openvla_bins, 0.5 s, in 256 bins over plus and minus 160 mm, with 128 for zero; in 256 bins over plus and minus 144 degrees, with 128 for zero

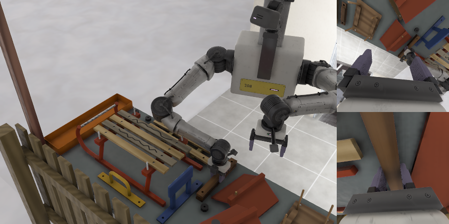R 234 303 1652, 2 79 62, 76 39 -52, 35. L 346 127 1228, 2 79 62, -95 -18 26, 94. Base. Camera 1298, -2 -79 -62

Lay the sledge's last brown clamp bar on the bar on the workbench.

128 133 132 128 128 128 142 128 128 128 128 128 128 255 128 128 128
